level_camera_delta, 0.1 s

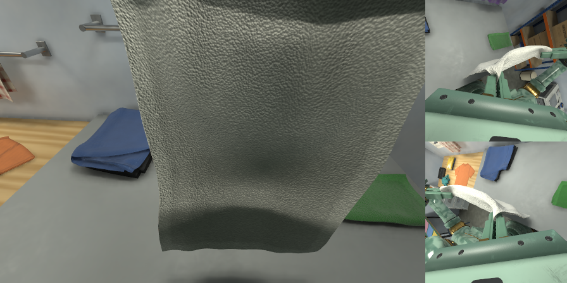R 150 -22 136, -58 74 34, 79 41 45, 3. L -60 -21 157, 63 74 24, 70 -41 -59, 4. Base. Head 5 38. Camera 1256, 0 62 79, 100 0 0

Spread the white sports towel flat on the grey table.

R500499499500500500497 L500499499500500500496 B500500500 E500500
